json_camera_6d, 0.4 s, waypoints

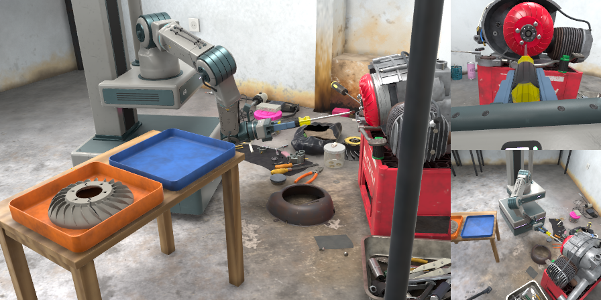R 232 -93 1671, 96 -17 -20, -16 26 -95, 31. Base. Camera 952, -6 -91 -42
{"arm": {"position": [0.232, -0.093, 1.671], "rotation": [-0.212, -0.951, -0.226, -0.156, 0.262, -0.953], "gripper": 0.031}, "base": [0.000, 0.000, 0.000]}

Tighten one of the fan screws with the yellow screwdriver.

{"arm": {"position": [0.234, -0.101, 1.680], "rotation": [-0.044, -0.862, 0.505, -0.258, -0.479, -0.839], "gripper": 0.021}, "base": [0.000, 0.000, 0.001]}
